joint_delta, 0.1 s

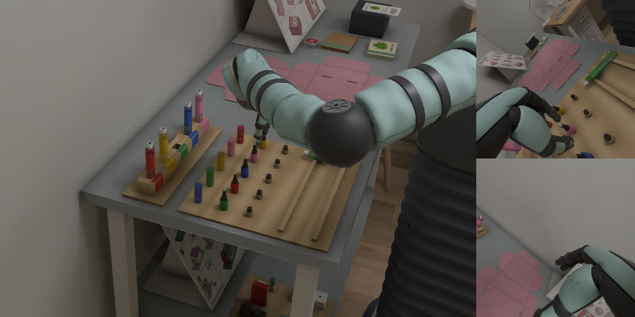R joints 116 76 -70 123 -123 106 -139, 419 -157 423, 0 0 -100, 100 0 0, 81, tips 13 -10 103, 18 89 104, 3 90 105. L joints 46 70 -49 103 120 -64 -33, 449 235 101, 3 0 -100, -18 98 0, 15, tips 13 -20 105, 13 -59 105, 5 -36 62. Torso joints 273. Base. Camera -19 1213 765, 39 -73 -56, -87 -50 5

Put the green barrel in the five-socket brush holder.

R500500500500500499500500 L546445441501573438622501t500500500i500500500m500500500 B500500500
